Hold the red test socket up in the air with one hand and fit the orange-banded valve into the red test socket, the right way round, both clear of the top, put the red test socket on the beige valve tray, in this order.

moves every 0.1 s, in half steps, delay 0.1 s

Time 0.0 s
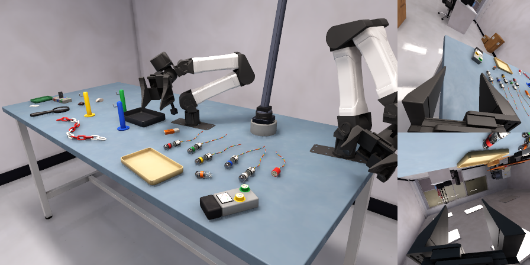C522 R453577499466525410593496464075 L590581400416532456447470579075

hold
L497502500500502497500
L493502499500506494500
L483504498499514486500
L471506493499524477500
L460510488495534466500
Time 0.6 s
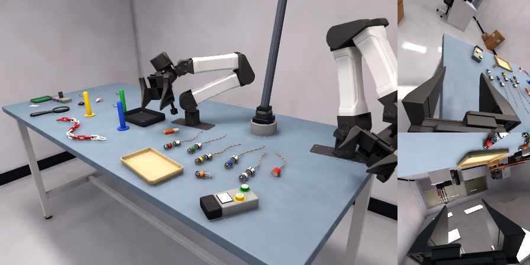C522 R453577499466525410593496464075 L588581400416535459449473582075

L450514487495544458500
L438516485487550448500
L428518481481554440500
L420518479473554435500
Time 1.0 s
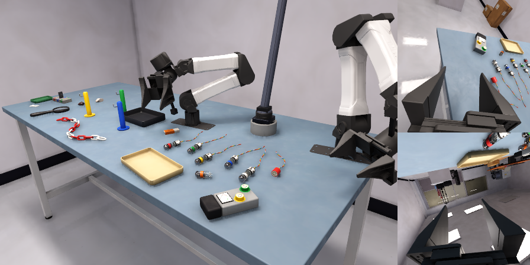C522 R453577499466525410593496464075 L579583398419554478467488594075

L416520473465552434500
L416520468457546437500
L418518466452540443500
L423514469452532454500
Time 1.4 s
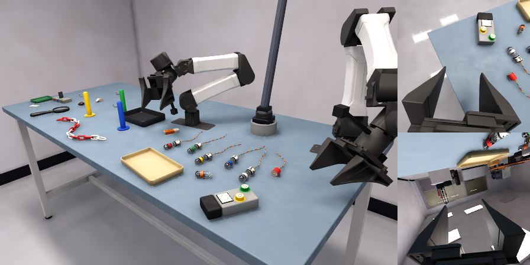C522 R453577499466525410593496464075 L565586393439577484495516599075

L432510474456526463500
L445506480463518475500
L461502486472514483500
L475498491481510491500
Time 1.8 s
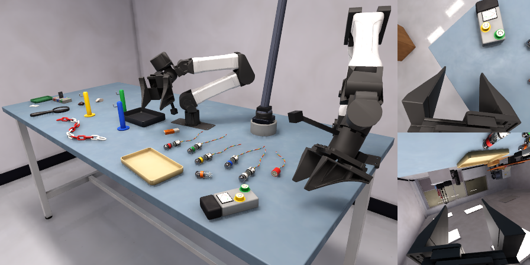C522 R453577499466525410593496464075 L554589389452583472511537592075

L486498495
hold
L497500500496506496500
hold
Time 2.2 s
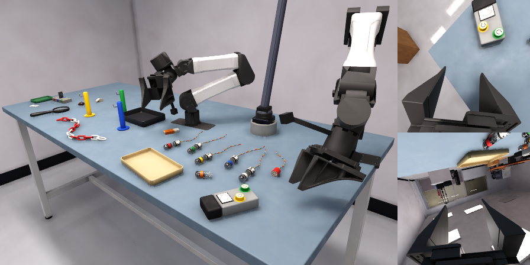C522 R453577499466525410593496464075 L551588388452582468513543589075

L502504504500504494500
hold
R500500500500500500493 L500504506501504496493
R501500499 L502504507500506494500
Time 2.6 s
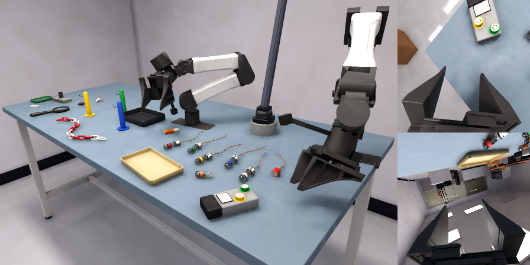C522 R453577499466525410593496464075 L551588388453582467513543589075

R501500496500498497497 L502504510500506494497
R504500490503496494500 L501502511498508493500
R509500481502492491500 L501498514497510492500
R514496470505488486500 L503496521494512489500
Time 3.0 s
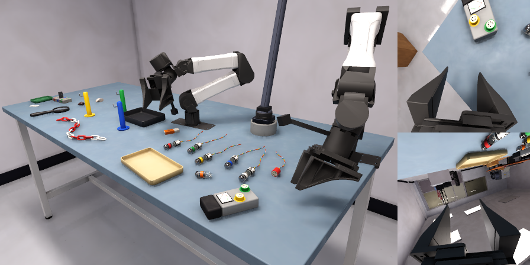C522 R454578498468527409594494465066 L551588389453583468515543589066

R519490458508484483496 L504488528491516489496
R525488445510478477500 L505484537487520488500
R535490432513476471500 L505486548485524484500
R545494414516474461500 L507490561483530480500
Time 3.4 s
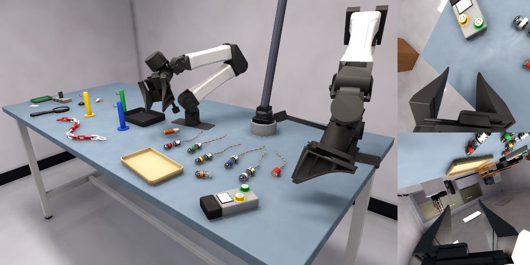C522 R458578491483535408595482475062 L552587393456584468526546585062

R556498399522474455496 L512494576483536474496
R560498392527478449500 L516496584480544471500
R562500389532484443500 L514498586477548469500
R564506388541492440500 L514498583474554466500
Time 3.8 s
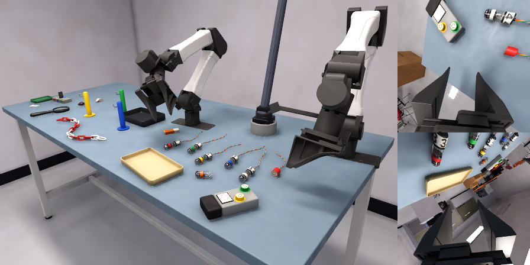C522 R468578475509548413589458485058 L553585405460586468549550571058

R564506388544498440496 L513500579474558466496
R564510393549506439500 L512502576473562465500
R564518402556512438500 L509504570471564466500
R561524412562518440500 L508504563470564468500
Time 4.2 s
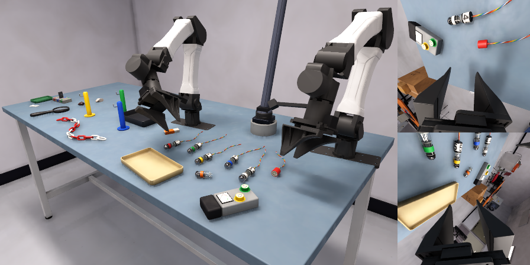C522 R478579456530561427569433472054 L554585418466588466579546541054

R557528419566522444496 L507504558469566469496
R550528427568528451500 L507508549469566469500
R546530434570532458500 L504512541467564471500
R544532442573536464500 L502514534466564469500
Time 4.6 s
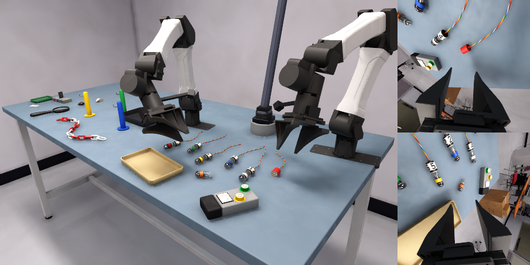C522 R488583442544573447539432438050 L555586428468587463594534500050

R540534453575540471496 L501518528466562469496
R535534461574542478500 L501526523464560468500
R531536469572542486500 L501532514464556471500
R524536476565540494500 L499532507466550472500
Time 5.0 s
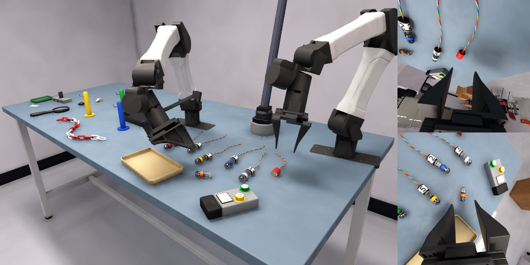C522 R494588434549582470510460409046 L555588433469585457591514461046

R519534485559536500500 L499528501469542475500
R514530491548530503500 L496526499473534479500
R510524495539522505497 L497522497478526486497
R506520497529516504497 L500518497484518488497
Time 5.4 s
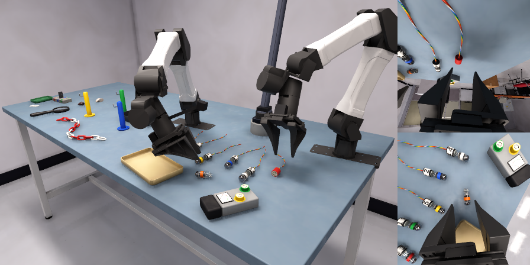C522 R497593432546588488490492401045 L554593434469581450580494440046

R506514497520510505500 L500514497488512492500
R503512497
R503508497506504503500 L500506497496504496500
hold
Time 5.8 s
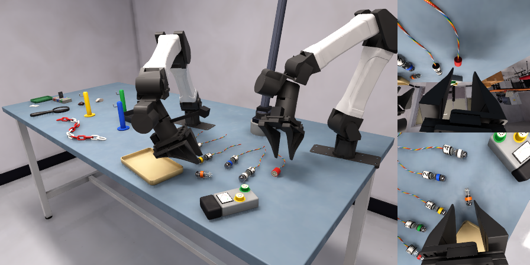C522 R498594432544590494484501401043 L554594433468579448576488436043

L500504500
hold
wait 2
R503510500 L497506497497500500500
R504514498 L494508497497498503500
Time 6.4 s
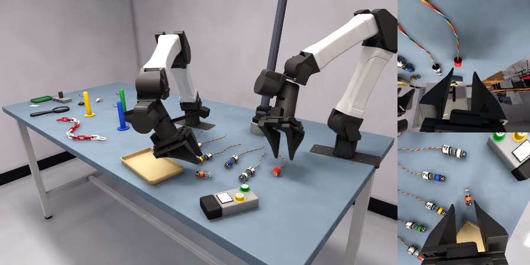C522 R498594432543590494483502401043 L554594433469579448575487435043

R507520495500500503500 L490512496496496504500
R507526495 L486516495496496507500
R508534494499500504500 L480522493493494510500
R507542495499500504500 L478526491492494515500
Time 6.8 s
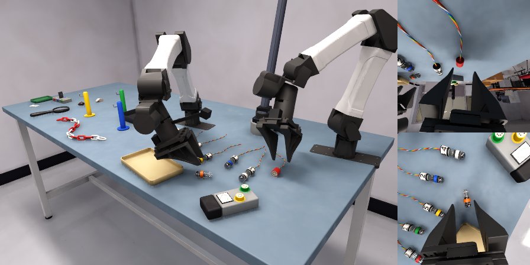C522 R498595430543590493483500401043 L552596433467577446577489437043

R507546495499500504500 L480530493492492515500
R507546498499500504500 L487530494492492515500
R506542500 L493528496493494510500
R504540501 L497524497495496509500
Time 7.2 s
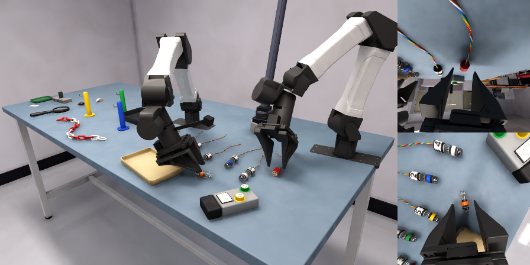C522 R499601429541591490483497402043 L549600432463572442580493440043

R503532503 L500520497
R503526503503500503500 L501516499
hold
hold
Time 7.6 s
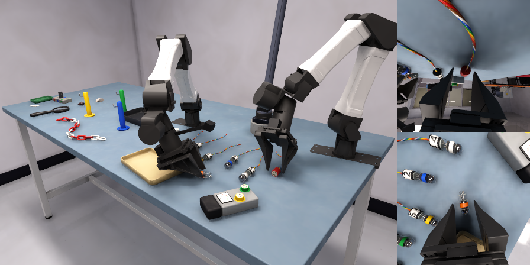C522 R499604429540591490483496402043 L548603431461570440581495441043

hold
R500518506 L504506493497498497500
R499520504503498503500 L507508490
R499522504 L503508494496500496500
R499522501 L501508499
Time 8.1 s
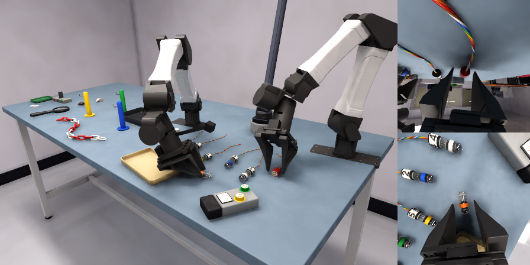C522 R499604429540591490483496401043 L549603431462570440581494441043

R502522504 L501506499496502499500
R503520506503498503500 L503506497496500499500
R503520506
R503518506503498503470 L503508497497500497471
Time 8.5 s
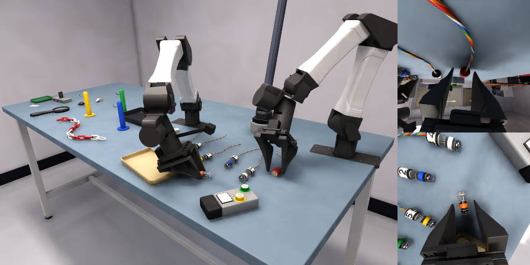C522 R499606429539592490484496401043 L549603431462570440580493441043

hold
hold
R503514506501498501492 L503504497497500500500
L503504497497500500491
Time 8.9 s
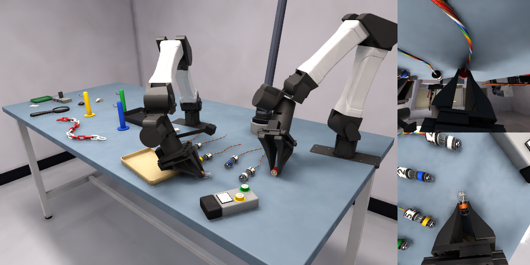C522 R499606429539592490484496401018 L549603431462570440580493441019

L503504497
hold
R502508504 L504500498
R502502504 L504494498
R500490506 L503480497
R499474504 L499464499497500497500
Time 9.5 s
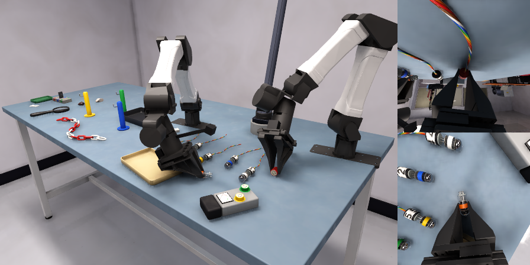C522 R499606429539592490484496401017 L549603431462570440580493441019

R494454503501498499500 L487444499493508496500
R490436499497498494500 L473428500488518492500
R484426497491496489500 L462418503481530483500
R474422499488496484500 L454414507473540476500
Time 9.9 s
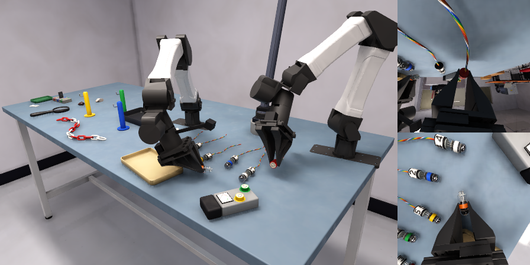C522 R499601430541591493485499401017 L547596431461570440576486436019

R467426500486496479500 L441416509467548468500
R465432503486496479500 L431424511464552462500
R462440503485496478500 L420430511461552460500
R459444504482496478500 L412436515458552460500
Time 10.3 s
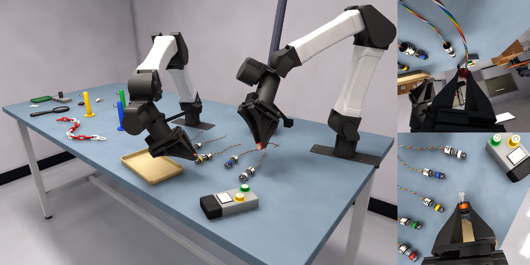C522 R494592431551586490487496401017 L536582433456566439551462423019

R458454505479498478500 L406442515458550460500
R458464505479498478500 L403448518457548458500
R462472506479498476500 L402458516455546457500
R469476510479498476500 L403466518455546457500
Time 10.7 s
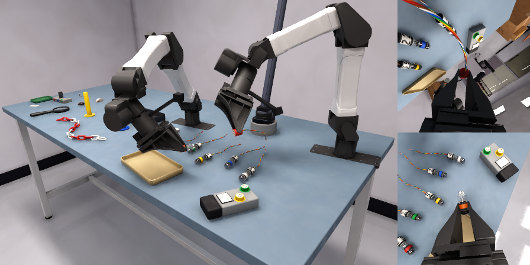C522 R487586432561577482488486402017 L520573436453561437515435425019

R478484510479496476500 L409476515457544458500
R488492511482494475500 L416484513458540457500
R498496509483494477500 L430490509463536461500
R506498508483494480500 L444496509466530466500
